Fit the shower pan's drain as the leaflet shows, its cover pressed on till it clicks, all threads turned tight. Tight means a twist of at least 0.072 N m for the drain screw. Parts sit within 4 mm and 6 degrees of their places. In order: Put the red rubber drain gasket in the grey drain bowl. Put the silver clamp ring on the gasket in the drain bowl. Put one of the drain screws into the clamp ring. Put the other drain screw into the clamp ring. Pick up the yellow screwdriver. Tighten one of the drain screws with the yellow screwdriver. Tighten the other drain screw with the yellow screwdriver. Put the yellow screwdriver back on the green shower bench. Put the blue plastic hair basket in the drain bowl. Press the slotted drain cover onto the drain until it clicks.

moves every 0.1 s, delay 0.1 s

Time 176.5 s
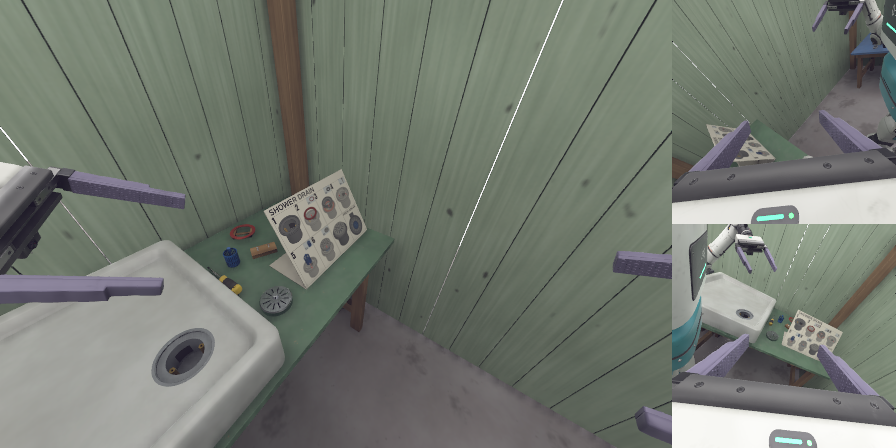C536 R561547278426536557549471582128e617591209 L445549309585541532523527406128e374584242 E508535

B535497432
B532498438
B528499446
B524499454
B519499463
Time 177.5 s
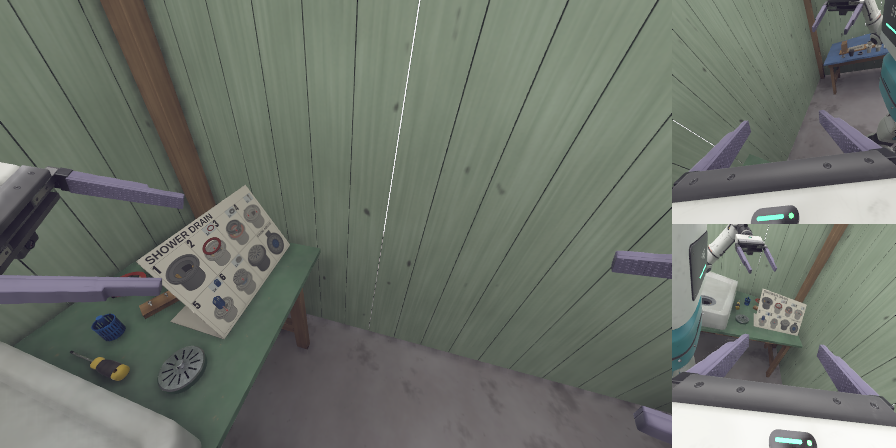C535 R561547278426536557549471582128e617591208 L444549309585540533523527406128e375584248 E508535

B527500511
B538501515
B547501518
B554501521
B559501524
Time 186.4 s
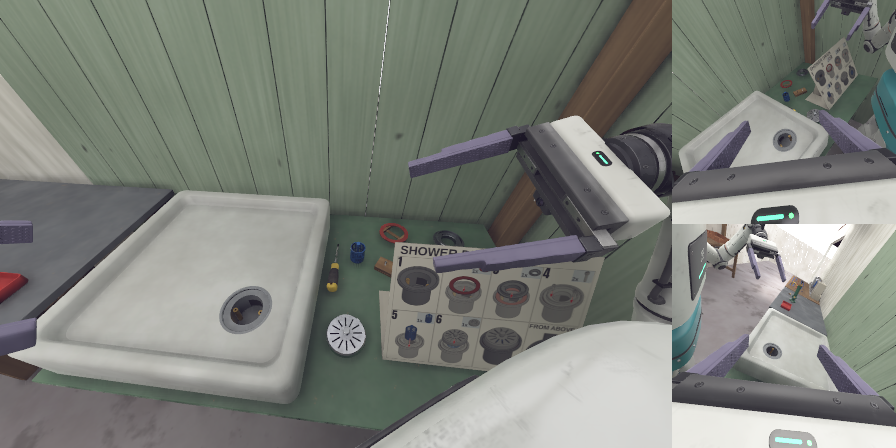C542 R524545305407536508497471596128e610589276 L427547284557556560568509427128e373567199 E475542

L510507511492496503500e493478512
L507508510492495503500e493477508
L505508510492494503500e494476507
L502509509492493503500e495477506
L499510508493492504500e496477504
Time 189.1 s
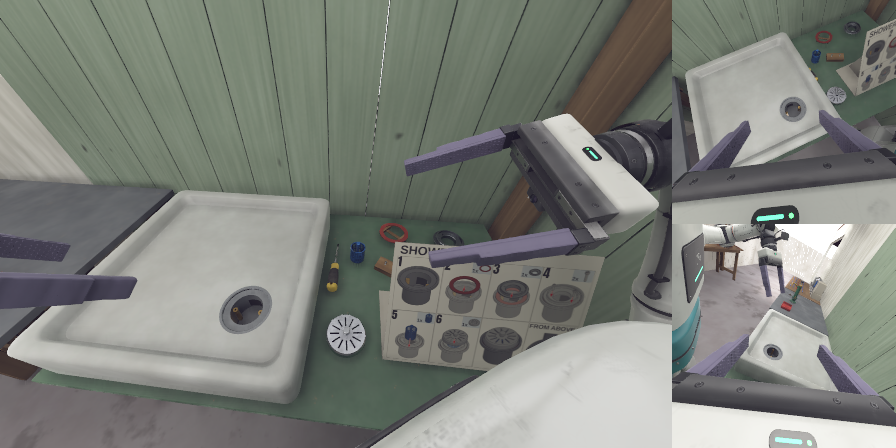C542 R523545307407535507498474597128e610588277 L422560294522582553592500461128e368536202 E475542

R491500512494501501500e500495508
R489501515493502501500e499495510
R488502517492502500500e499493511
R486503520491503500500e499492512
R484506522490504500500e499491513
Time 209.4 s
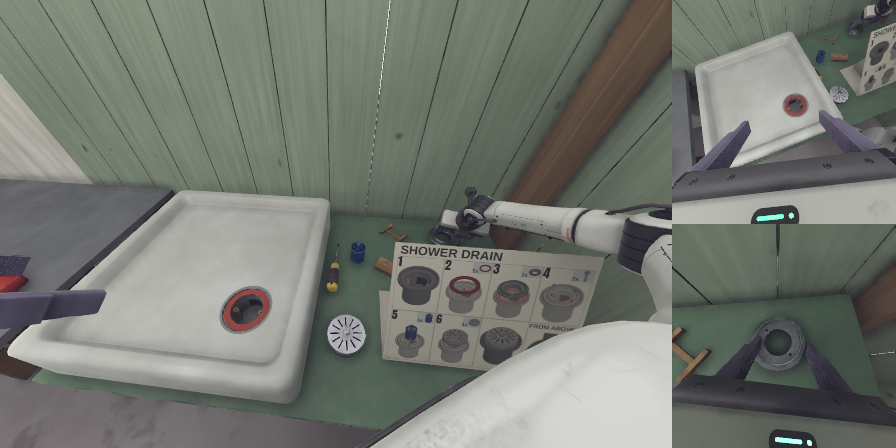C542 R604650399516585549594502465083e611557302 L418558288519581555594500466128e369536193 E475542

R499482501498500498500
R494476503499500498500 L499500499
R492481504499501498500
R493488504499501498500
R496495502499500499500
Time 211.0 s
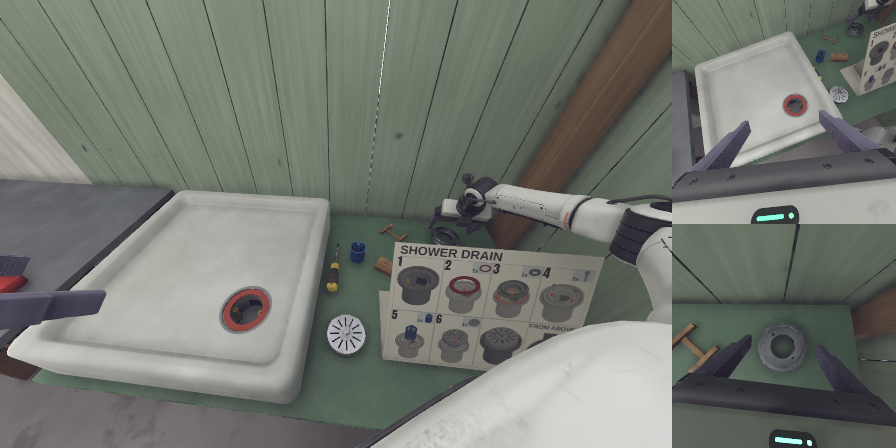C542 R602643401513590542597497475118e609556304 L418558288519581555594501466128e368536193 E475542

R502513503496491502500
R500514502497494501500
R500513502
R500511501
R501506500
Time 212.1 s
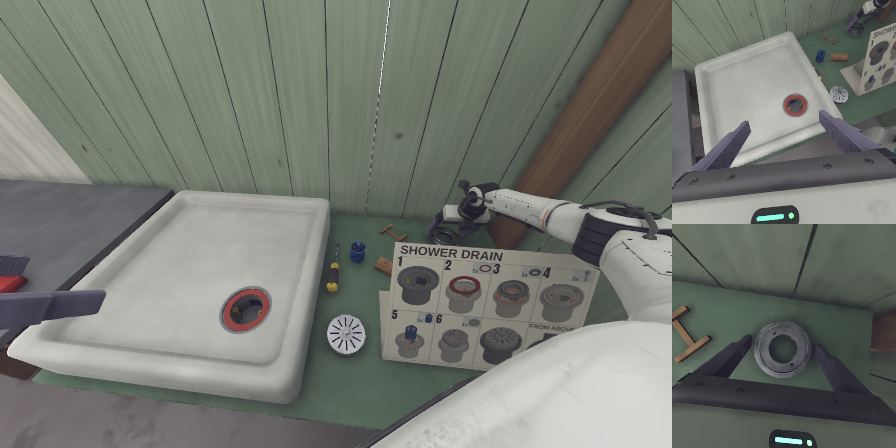C542 R602652403504593537599500489118e603561308 L418558288519581555594500466128e368536193 E475542

hold
hold
hold
hold
R499491500
R496481499500499500490
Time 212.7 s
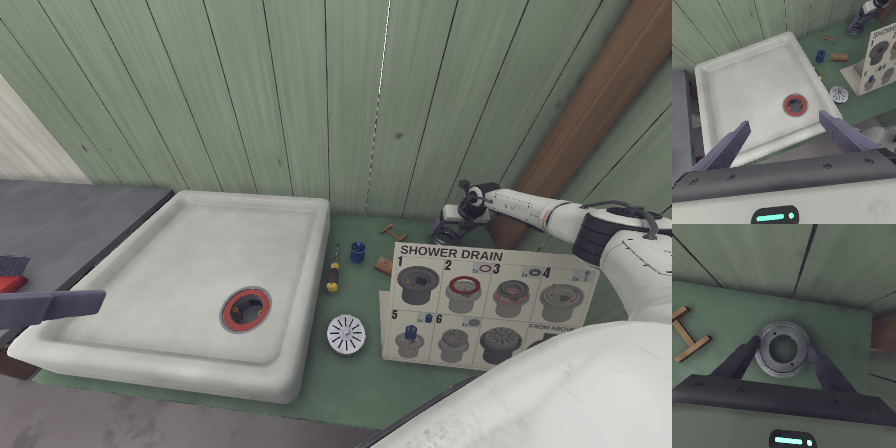C542 R602652402504593537599500489091e603561308 L418558288519581555594500466128e368536193 E475542

R485474493500497500500
R471472486500495500500
R462474480500494500500
R456477478500493501500
R454479478500492501500
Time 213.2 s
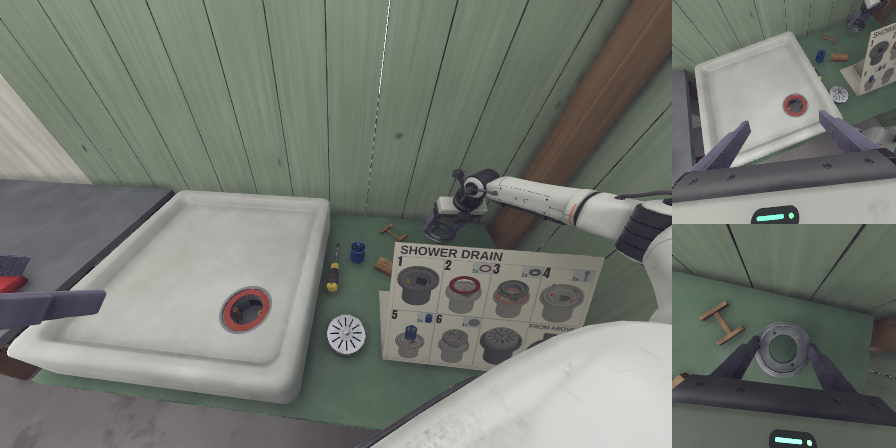C542 R589638396502593537600499497090e610554303 L418558288519581555594500466128e368536193 E475542

R454479478499492500500
R453479477499493500500
R453479477500493501500
R454480477500492501500
R454480478499492501500e495497506
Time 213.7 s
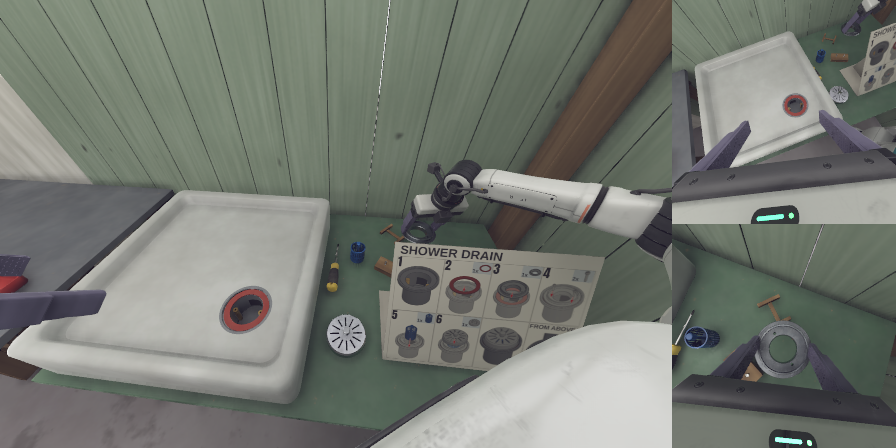C542 R563627383496593538599499512090e613550301 L418558288519581555594500466128e368536193 E475542

R453481478499492500500e492499509
R453483477500492500500e490499511
R452486476500492500500e487501513
R452486476500492500500e484506514
R452488476499492501500e480506516
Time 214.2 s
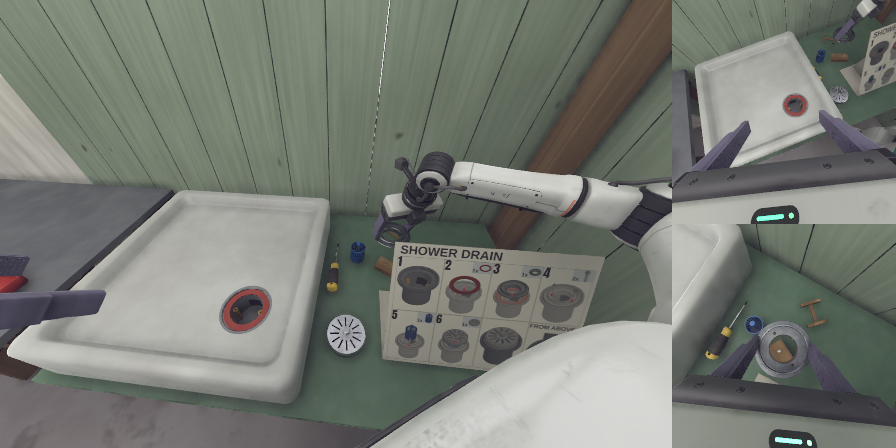C542 R537617370491593536596499527090e608550306 L418558288519581555594500466128e368536193 E475542

R452491476499492501500
R451492476500492500500
R451494475500492500500
R451496475500492500500
R451498476500492501500
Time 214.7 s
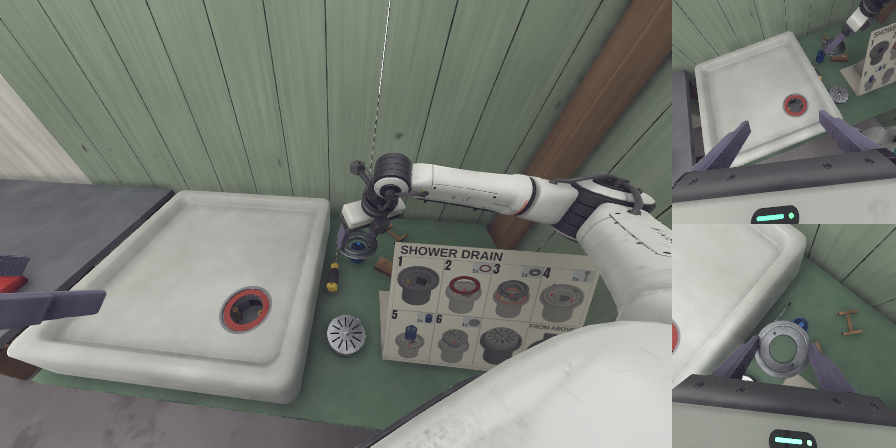C542 R510613356486593534591499541090e595554316 L418558288519581555594501466128e368536193 E475542

R451500476500492501500e463505515
R451503475500492501500e460506513
R451504475500492500500e458508511
R451506475500492500500e457506509
R452506476500492501500
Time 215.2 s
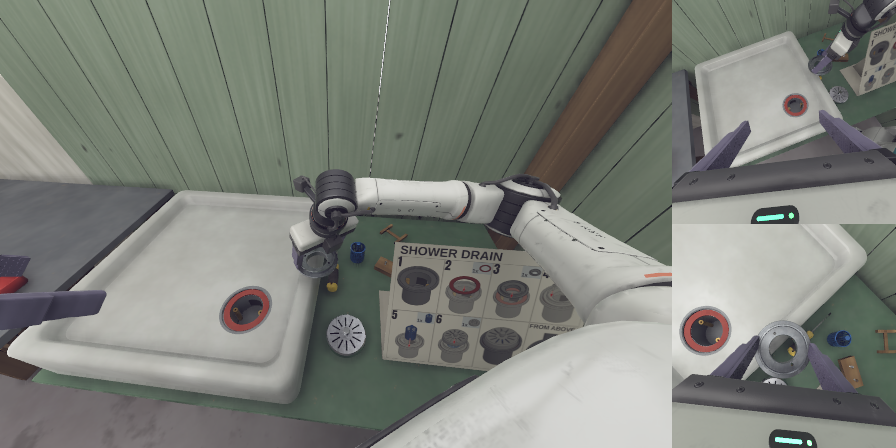C542 R482614343481593531584499554090e573558324 L418558288519581555594501466128e368536193 E475542

R452506475500492501500
R452507475500492500500
R451507475500492500500
R451507475500492501500
R454508476500492501500
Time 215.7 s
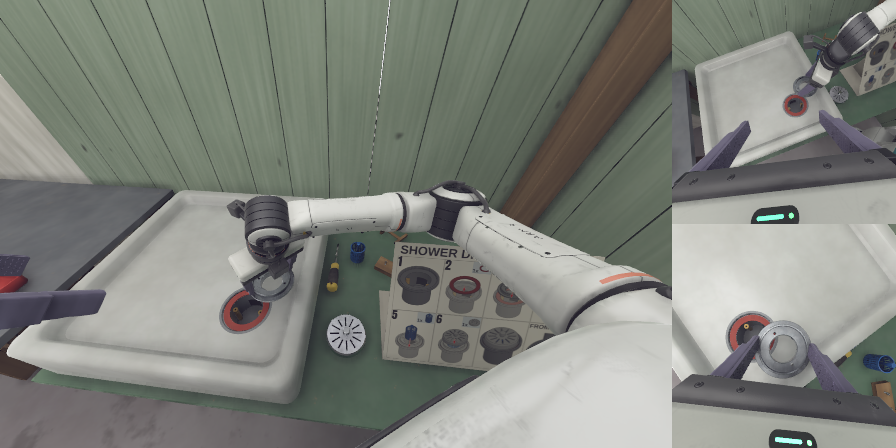C542 R455618329476593528575499566090e547561324 L418558288519581555594501466128e368536193 E475542

R464514481500493501500 L500500500
R475520487500495501500
R488521494
R497517498
R500510500
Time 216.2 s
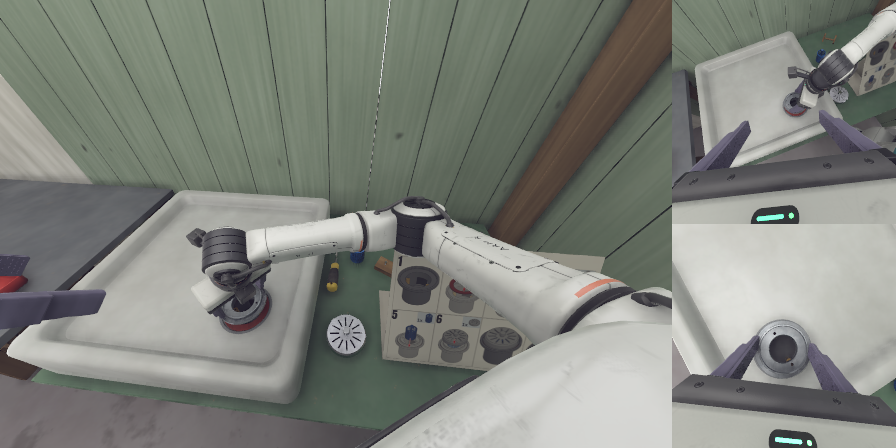C542 R441628321473593526569500573090e532566320 L418558288519581555594501466128e368536193 E475542

hold
hold
R501499500
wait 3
R500503500
R500507499
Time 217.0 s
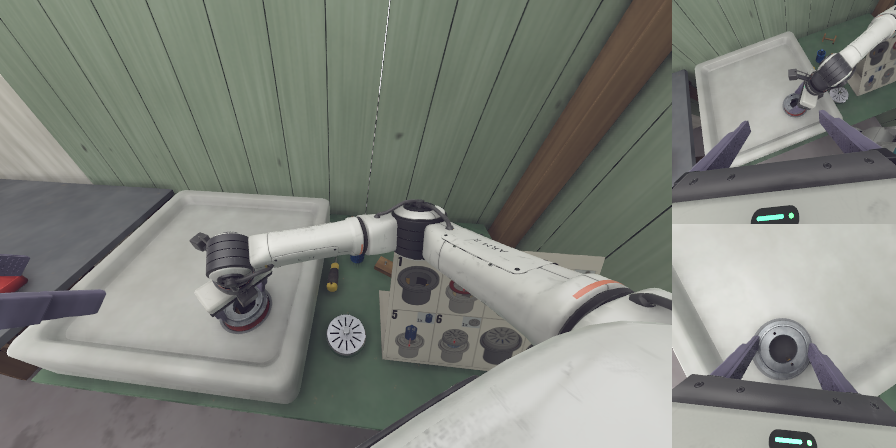C542 R441630322473593526569500573090e533567319 L418558288519581555594500466128e368536193 E475542

R500509499
R499509500
R499508500
R500506500
R500503500
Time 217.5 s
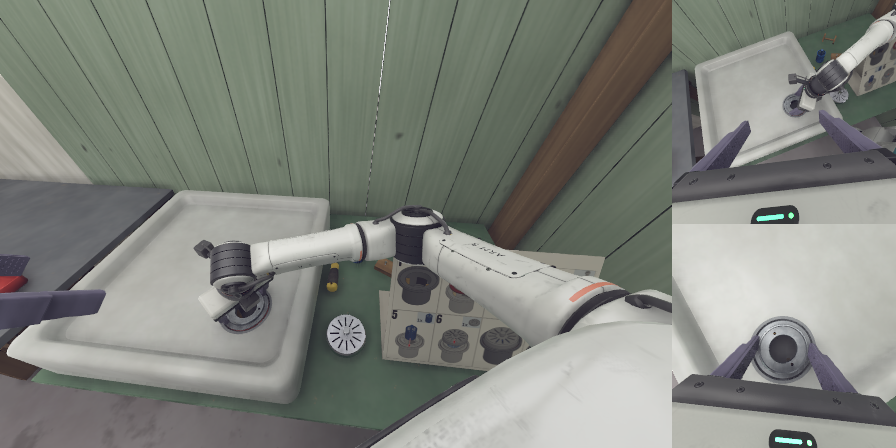C542 R441634321473593526569500573090e532569318 L418558288519581555594500466128e368536193 E475542

R500502500
hold
hold
R500501500
R500500500500500500516
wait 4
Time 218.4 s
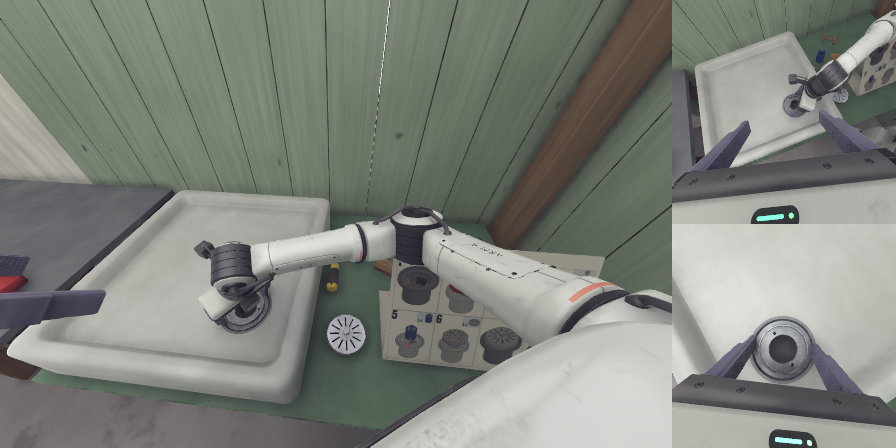C542 R440634321473593526569500573106e532569318 L418558288519581555594500466128e368536193 E475542

hold
R500499500
R500491500
R502483502
R509477510500501499500
R517474521
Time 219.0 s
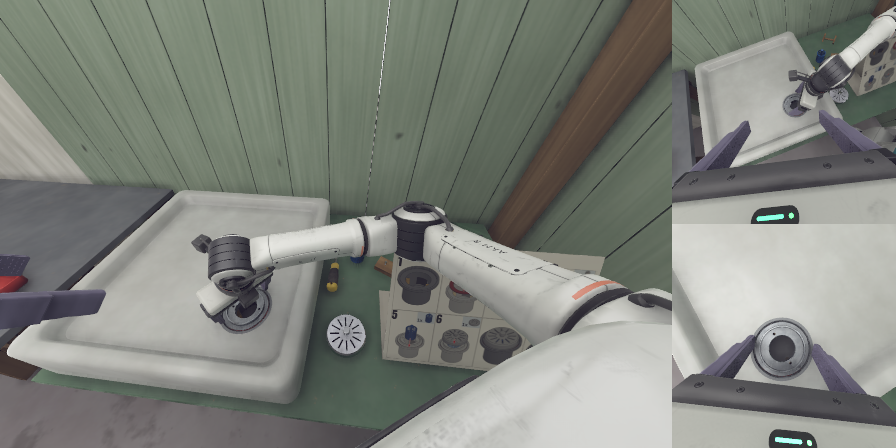C542 R441629322473593526569500573106e533568319 L418558288519581555594500466128e368536193 E475542

R526478529501501498500
R532484535502501498500
R536488535502499499500
R538490532501497500500
R541493529501495500500
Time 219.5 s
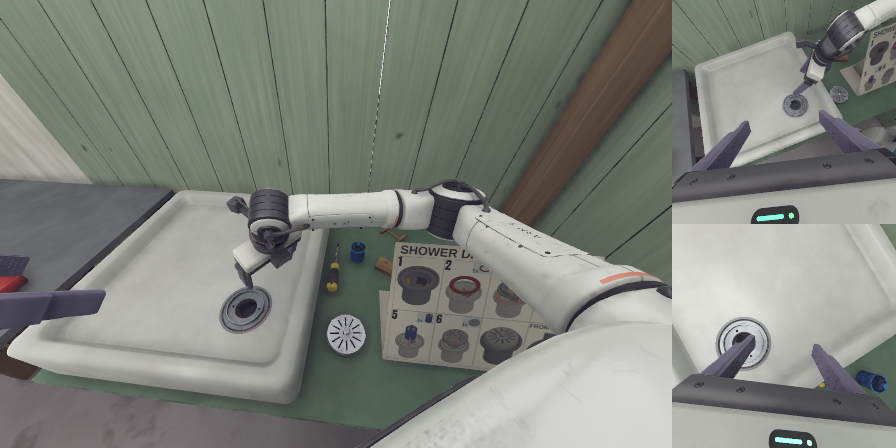C542 R458619339475593528569496573106e547561325 L418558288520581555594500466128e368536193 E475542

R542495527501493501500
R543497525500492501500
R543497524500492501500
R543497524500492501500
R544498524500492501497e541489489
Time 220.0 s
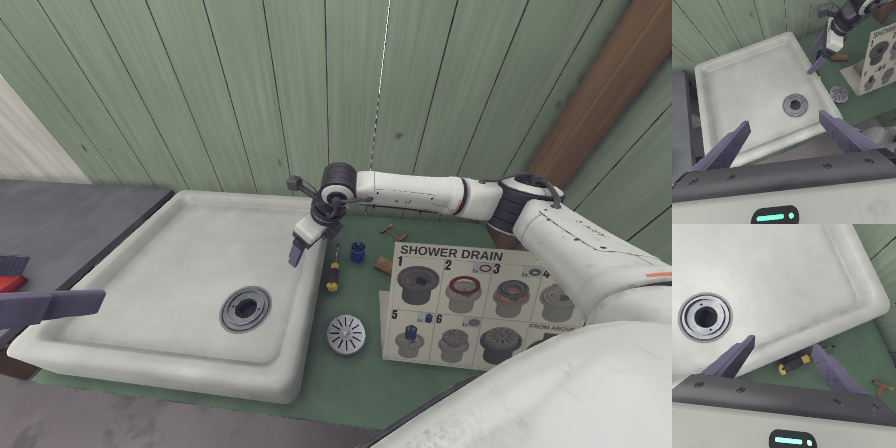C542 R481617354469592525558497582106e574558324 L418558288520581555594500466128e368536193 E475542

R544498524500492501500
R544500522500492501490
R545506519499492501500
R546510517499493501476
R546517512500494500500
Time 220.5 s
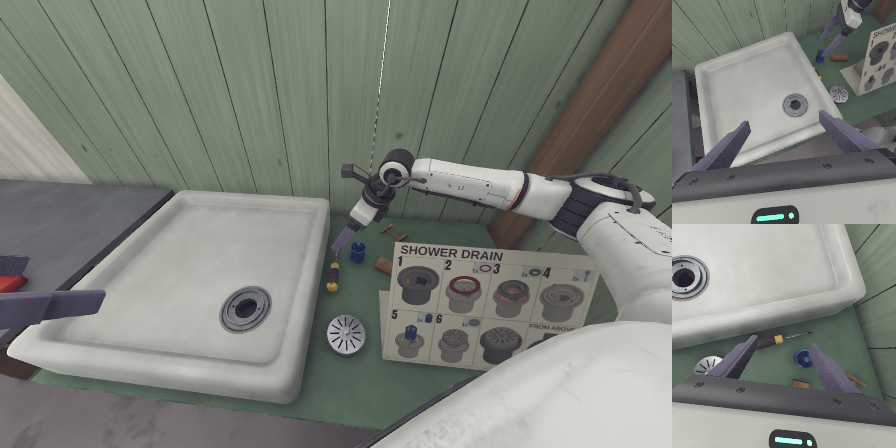C542 R506618366463591519545499590086e594554316 L418558288520581555594500466128e368536193 E475542

R545522508500495499482
R543527504499496498500
R540531500499497498482
R536532497499498498500
R533530497499498498493
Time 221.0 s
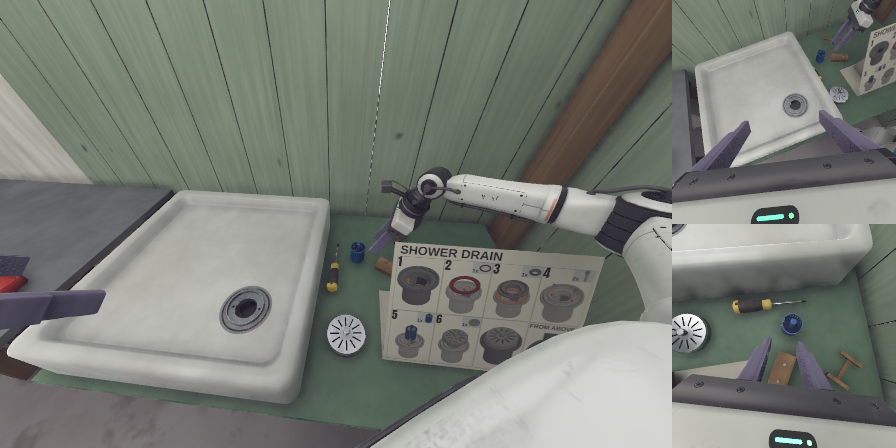C542 R530632368464592515537500593046e606554307 L418558288519581555594500466128e368536193 E475542

R524523497
R516515498499499499500
R508507499
hold
hold
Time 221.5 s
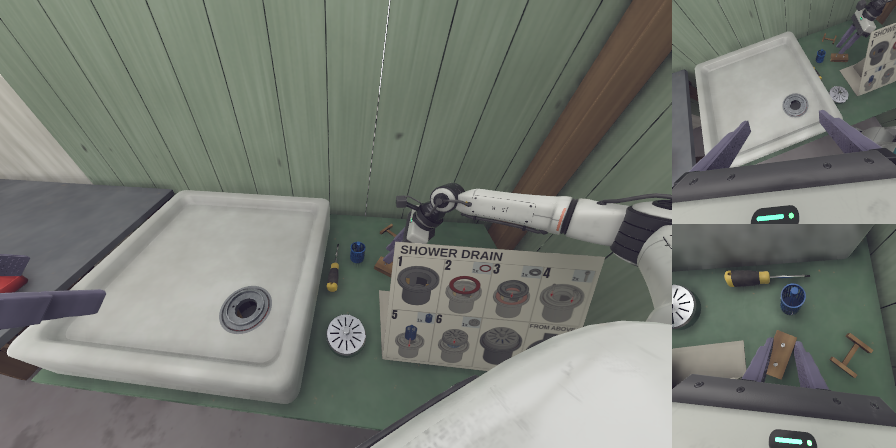C542 R540641367465593513535500594039e609555304 L418558288519581555594500466128e368536193 E475542

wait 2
R498505500500500500489
R496510501500500500483
R496514501
R497515501
R498513501
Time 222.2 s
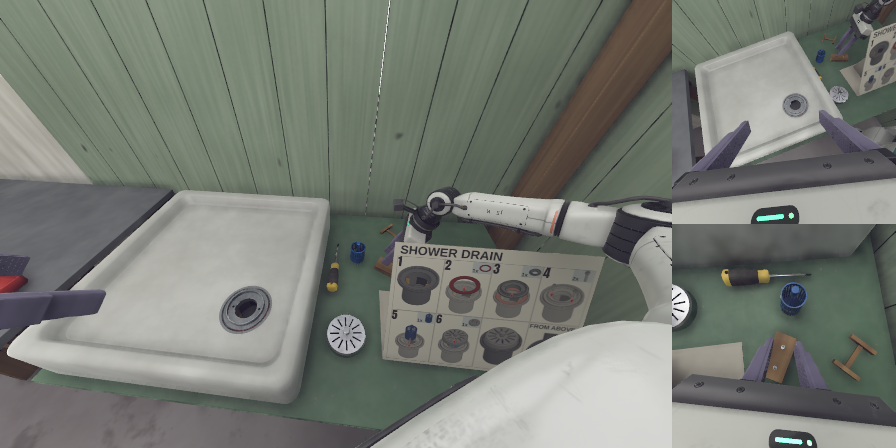C542 R539644368465593513535500594031e608557305 L418558288519581555594500466128e368536193 E475542

R499509501
R499505500
hold
hold
hold
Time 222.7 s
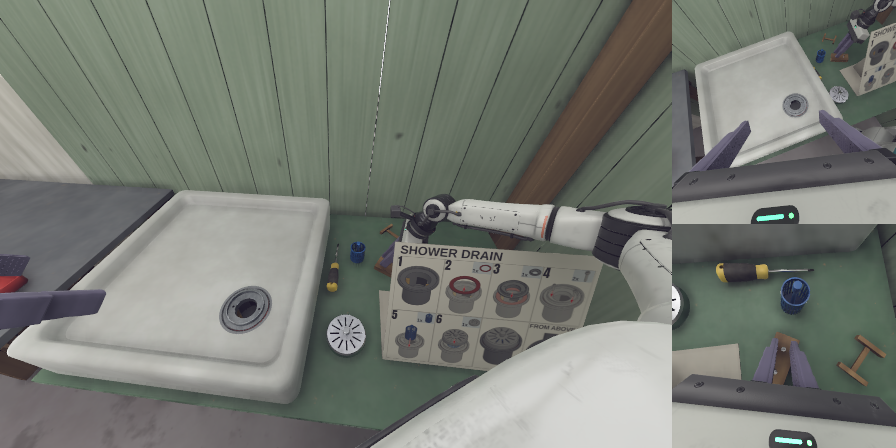C542 R538649368465593513535500594022e606559306 L418558288519581555594500466128e368536193 E475542

hold
R501499501500500500477
hold
hold
hold
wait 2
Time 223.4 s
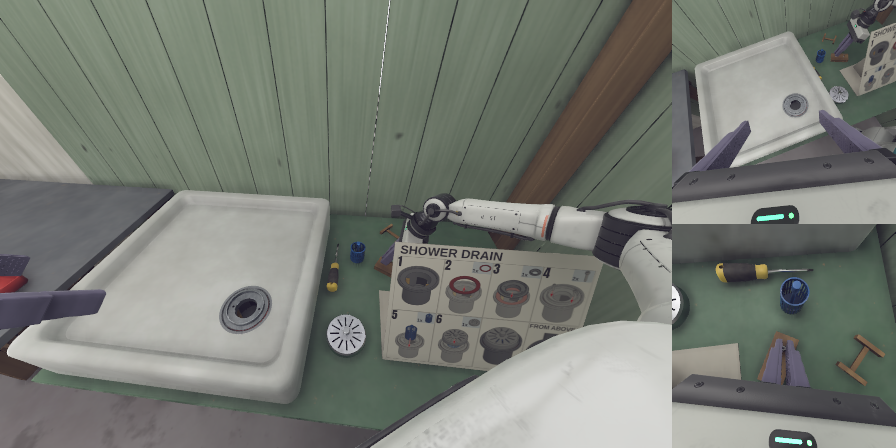C542 R538649368465593513535500594007e607559306 L418558288519581555594500466128e368536193 E475542

hold
hold
R500495500
R500488500
R499479500
R496472499
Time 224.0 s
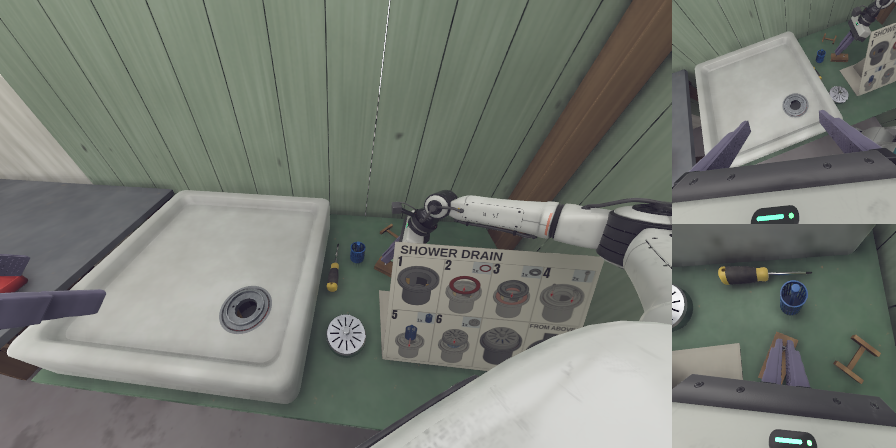C542 R538643368465593513535500594007e608557305 L418558288519581555594500466128e368536193 E475542

R488465495
R479460491500499500500
R474459488500498500500e497487506
R472459487499497500500e494489508
R469462487499497500500
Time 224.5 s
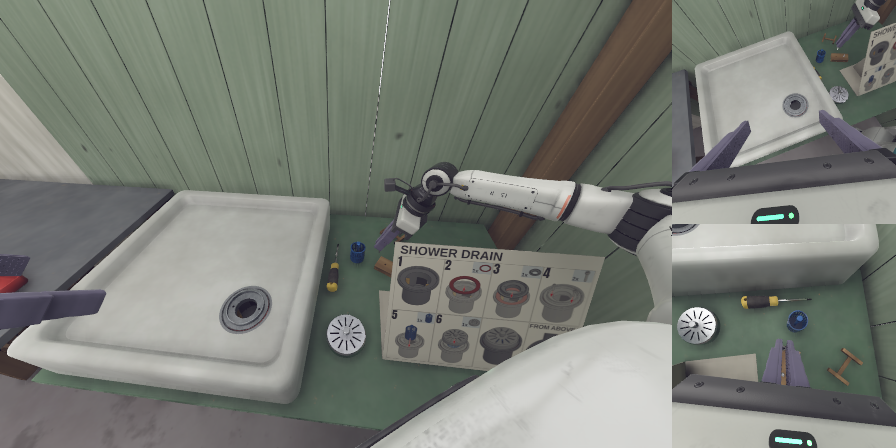C542 R528624364465593513534500594007e608552306 L418558288519581555594500466128e368536193 E475542

R465466485500497500500
R461473483500497500500
R458481481500497500500
R455490481500497500500
R453498480500497501500
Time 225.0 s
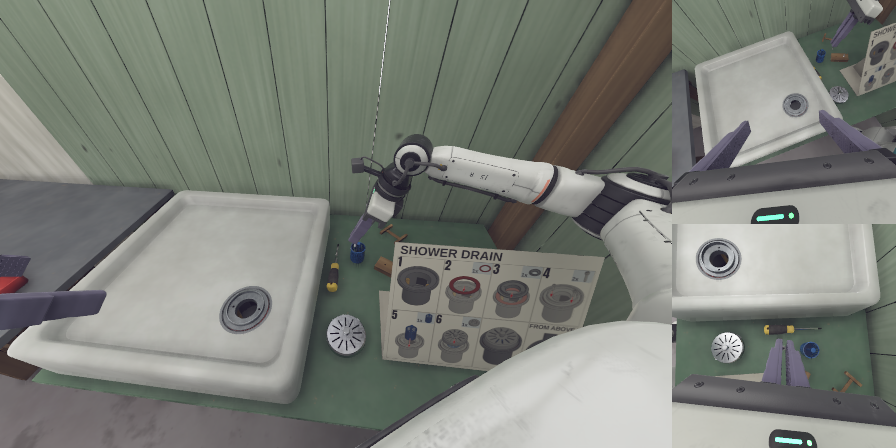C542 R507609355465593511528500596007e600551313 L418558288519581555594501466128e368536193 E475542

R453504479499497501500
R453506479500497500500
R453506480500497500500e463504515
R453507480500496501500
R454507480500496501500
